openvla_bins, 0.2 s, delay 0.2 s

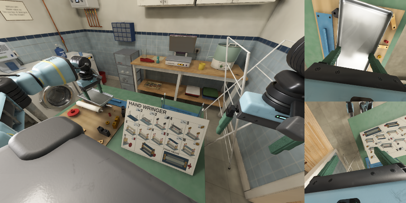R 247 97 269, 0 77 64, -89 -29 35, 110. L -380 -44 674, 0 77 64, -46 56 -69, 84. Base. Head 27 40. Camera 1440, 0 -77 -64

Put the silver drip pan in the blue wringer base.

128 128 128 128 128 128 255 128 128 128 128 128 128 204 133 115 105 128 128
